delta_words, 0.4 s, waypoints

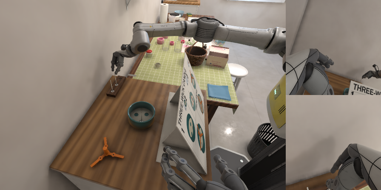R -163 477 695, -38 88 -28, -60 0 80, 8, tips 16 33 134, 17 67 135, 7 47 80, -11 43 71. L 110 321 137, -12 44 89, 98 19 4, 104, tips 9 10 133, 25 -112 135, 6 -113 135, -11 -113 131. Base. Camera 599, -1 70 72, 100 1 0

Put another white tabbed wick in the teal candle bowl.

R down 29 near 1 open 1t500500500i500500500m500500499r500500500 L right 0 tipaway 0 B500500500
